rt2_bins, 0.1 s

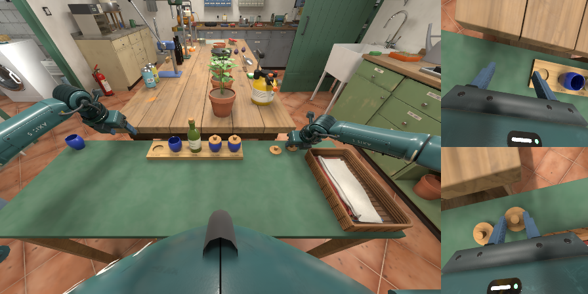R 598 -331 829, 50 0 -87, 1 -100 0, 35. L 576 394 923, 43 -2 -90, -2 -100 1, 78. Base. Head 0 45. Camera 111 0 1299, 71 0 -71, 0 -100 0

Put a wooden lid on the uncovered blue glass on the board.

0 128 128 128 128 128 128 181 131 138 127 128 128 140 75 128 128 128 128 128
